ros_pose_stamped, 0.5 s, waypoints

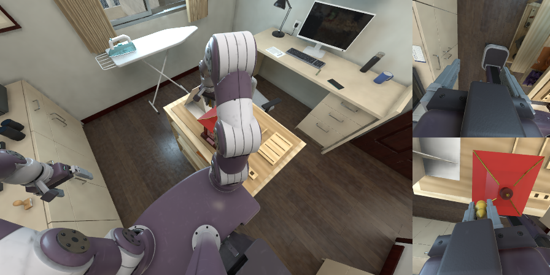R 394 -383 303, 5 -13 -99, -93 -37 0, 27. L 392 291 302, 0 0 -100, 0 -100 0, 94. Base. Head -38 60. Camera -5 -41 852, 39 -31 -87, -61 -79 0
right_pose: {position: {x: 0.3941, y: -0.3833, z: 0.3032}, orientation: {x: 0.826, y: -0.559, z: 0.058, w: 0.037}}
right_gripper: {position: 0.0266}
left_pose: {position: {x: 0.3916, y: 0.2908, z: 0.3018}, orientation: {x: -1.000, y: 0.002, z: 0.000, w: 0.001}}
left_gripper: {position: 0.0940}
base: {forward: 0.0000, left: 0.0000, turn_left: 0.000}
head: {pan: -0.662, tilt: 1.046}

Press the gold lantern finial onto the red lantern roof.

right_pose: {position: {x: 0.3320, y: -0.4110, z: 0.2952}, orientation: {x: 0.826, y: -0.560, z: 0.053, w: 0.040}}
right_gripper: {position: 0.0180}
left_pose: {position: {x: 0.3921, y: 0.2906, z: 0.3017}, orientation: {x: -1.000, y: 0.002, z: -0.001, w: 0.001}}
base: {forward: 0.0002, left: 0.0001, turn_left: 0.000}
head: {pan: -0.660, tilt: 1.046}
